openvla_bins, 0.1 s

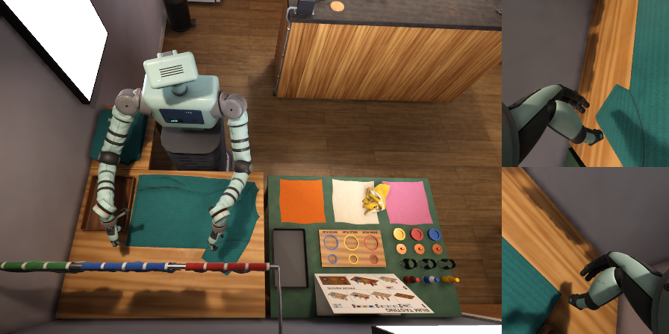R -614 328 1282, -4 34 94, -1 94 -34, 37, tips 13 14 104, 18 64 105, 3 64 105. L -154 356 1293, 24 48 84, 54 -79 30, 44, tips 12 -10 105, 18 -68 106, 3 -66 105. Base. Camera 1495, 4 -37 -93

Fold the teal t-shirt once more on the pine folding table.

128 128 128 128 128 128 118 128 128 128 128 128 128 128 128 128 128 136 124 127 129 128 127 128 128 128 128 128 128 128 128 128 128 128 128
